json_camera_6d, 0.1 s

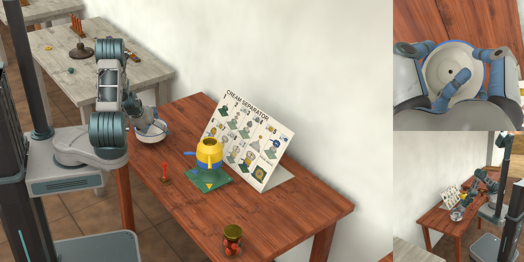R -200 -18 2025, 27 37 89, 89 27 -38, 138, tips 0 -73 156, 52 0 158, 0 84 157, 18 0 125. Base. Camera 1216, 0 -82 -58
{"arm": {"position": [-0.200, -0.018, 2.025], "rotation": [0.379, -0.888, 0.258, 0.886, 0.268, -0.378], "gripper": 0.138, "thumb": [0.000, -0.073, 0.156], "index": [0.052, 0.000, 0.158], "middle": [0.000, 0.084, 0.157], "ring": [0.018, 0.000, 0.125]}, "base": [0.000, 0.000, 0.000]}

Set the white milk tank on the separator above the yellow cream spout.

{"arm": {"position": [-0.200, -0.022, 2.021], "rotation": [0.379, -0.889, 0.258, 0.886, 0.268, -0.378], "gripper": 0.123, "thumb": [0.000, -0.067, 0.156], "index": [0.052, 0.000, 0.158], "middle": [0.000, 0.075, 0.159], "ring": [0.018, 0.000, 0.125]}, "base": [0.000, 0.000, 0.000]}
